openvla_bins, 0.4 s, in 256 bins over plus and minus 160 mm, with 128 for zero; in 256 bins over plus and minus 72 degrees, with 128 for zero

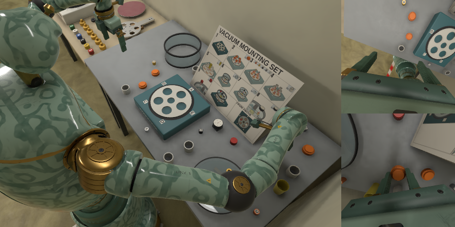R 362 147 841, 7 59 81, 38 -76 52, 39. L -230 -294 943, 6 58 81, 71 55 -45, 110. Base. Camera 842, -6 -58 -81

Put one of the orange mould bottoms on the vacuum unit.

74 85 129 128 128 128 68 128 128 128 128 128 128 255 128 128 128
